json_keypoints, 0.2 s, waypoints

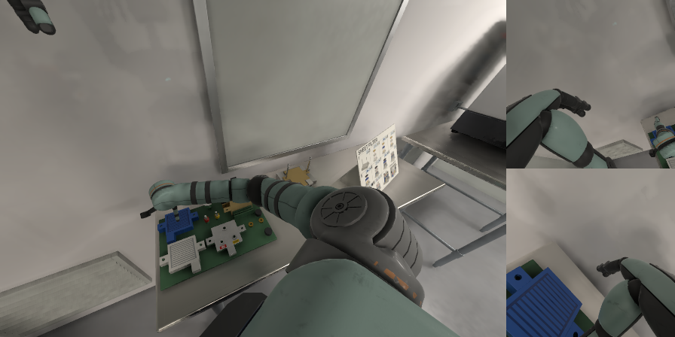R 558 -137 119, -2 -1 -100, 94 -35 -2, 81, tips 13 -26 94, 18 105 96, 4 105 95. L 423 -76 688, 0 0 -100, -100 0 0, 81, tips 13 10 103, 18 -89 104, 3 -90 105. Base. Head -46 41. Camera 53 -62 692, 52 -54 -66, -72 -70 0
{"right": {"points": [560.6, -135.1, 239.4, 511.0, -118.8, 120.2, 605.1, -154.4, 118.7], "thumb": [12.7, -26.4, 93.8], "index": [17.6, 104.5, 96.2], "middle": [3.7, 105.0, 95.0]}, "left": {"points": [423.7, -75.8, 808.4, 373.1, -75.7, 688.5, 473.7, -75.6, 688.2], "thumb": [12.7, 10.3, 103.3], "index": [17.8, -89.0, 104.3], "middle": [3.4, -89.5, 105.3]}, "base": [0.0, 0.0, 0.000], "head": [-0.798, 0.721]}

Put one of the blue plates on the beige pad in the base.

{"right": {"points": [560.3, -122.4, 223.7, 515.3, -105.3, 102.8, 608.7, -142.5, 104.7], "thumb": [12.1, -25.9, 94.2], "index": [17.6, 107.3, 93.3], "middle": [3.4, 105.8, 95.0]}, "left": {"points": [423.7, -75.5, 808.3, 373.1, -75.5, 688.5, 473.7, -75.4, 688.2]}, "base": [0.0, -0.1, 0.000]}
